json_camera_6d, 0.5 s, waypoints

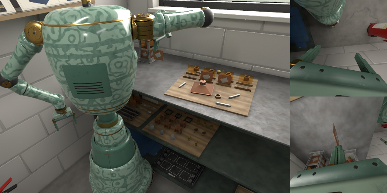R 70 -314 1296, -13 75 64, -56 48 -67, 1. L -531 196 1323, 5 84 55, -83 33 -44, 110. Base. Camera 1497, -6 -84 -54
{"right": {"position": [0.070, -0.314, 1.296], "rotation": [0.815, 0.450, -0.364, -0.565, 0.479, -0.672], "gripper": 0.001}, "left": {"position": [-0.531, 0.196, 1.323], "rotation": [0.551, 0.434, -0.712, -0.833, 0.335, -0.441], "gripper": 0.110}, "base": [0.000, 0.000, 0.000]}

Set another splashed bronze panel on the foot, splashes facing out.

{"right": {"position": [-0.101, -0.394, 1.317], "rotation": [0.798, 0.443, -0.408, -0.594, 0.467, -0.655], "gripper": 0.000}, "left": {"position": [-0.531, 0.196, 1.324], "rotation": [0.551, 0.434, -0.713, -0.833, 0.335, -0.441], "gripper": 0.110}, "base": [0.000, 0.000, 0.000]}
